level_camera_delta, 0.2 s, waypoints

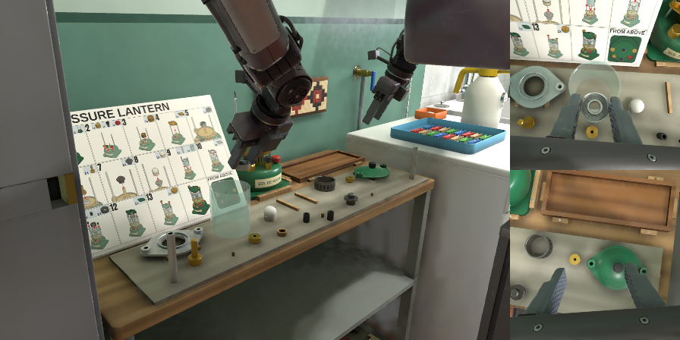R 328 239 1124, -34 91 25, 60 0 80, 67. L -25 252 778, -37 81 46, 78 0 63, 33. Base. Camera 433, 0 33 94, 100 0 0

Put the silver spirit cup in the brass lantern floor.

R499500501500500500500 L510503562500500500497 B500500500
